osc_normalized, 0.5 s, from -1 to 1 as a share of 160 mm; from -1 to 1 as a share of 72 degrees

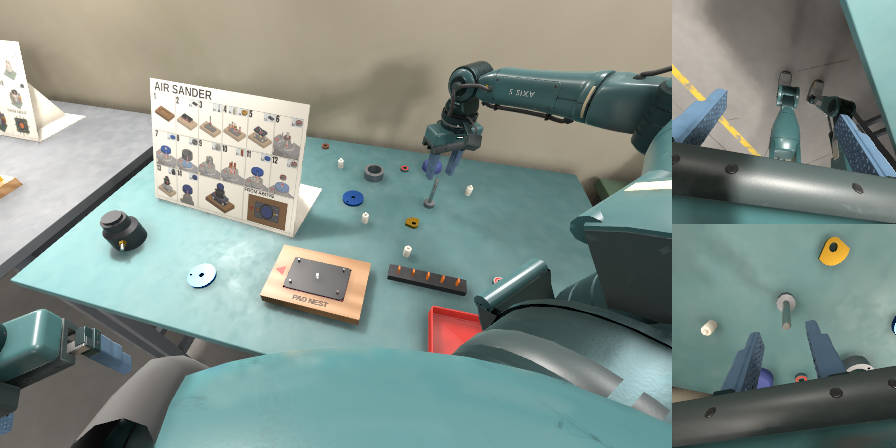R 442 -531 110, 0 -1 -100, 24 97 -1, 44. L 318 200 154, -1 0 -100, 0 -100 0, 110. Base. Head -30 48. Camera 98 -39 524, 58 -33 -74, -50 -87 0

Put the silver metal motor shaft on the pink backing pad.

[-0.020, 0.027, -0.403, 0.000, 0.000, 0.000, 0.20, 0.000, 0.000, 0.000, 0.000, 0.000, 0.000, -1.00, 0.000, 0.000, 0.000, 0.000, 0.000]
